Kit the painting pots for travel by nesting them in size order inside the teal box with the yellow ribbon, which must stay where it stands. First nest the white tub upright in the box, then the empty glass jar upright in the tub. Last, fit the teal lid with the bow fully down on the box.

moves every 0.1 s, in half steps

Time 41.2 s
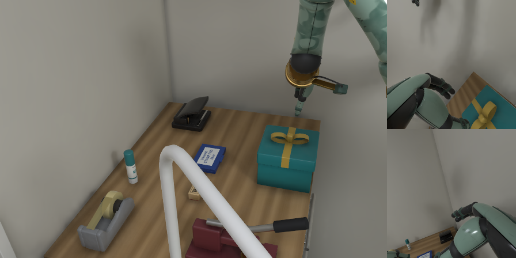C533 R612561480422546457446487583081t513490603i518589604m503590605e707555455 L555610445494598519470516406050t512492605i518429606m503429606e550524389

hold
hold
hold
hold
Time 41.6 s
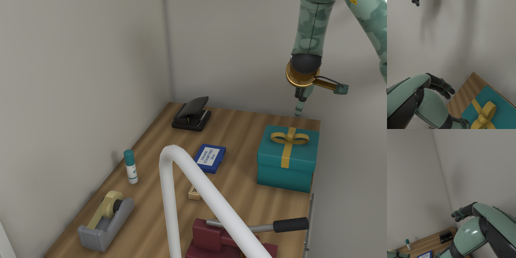C533 R612561480422546457446486583081t513490603i518589604m503590605e707555455 L555610444494598519470516406050t512492605i518429606m503429606e550524389

hold
hold
L500500497
hold
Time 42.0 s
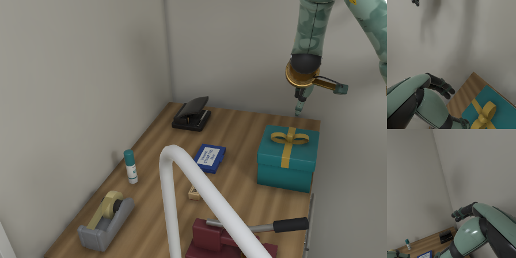C533 R612561480422546457446486583081t513490603i518589604m503590605e707555455 L555610445494598519470516406050t512492605i518429606m503429606e550524389

done
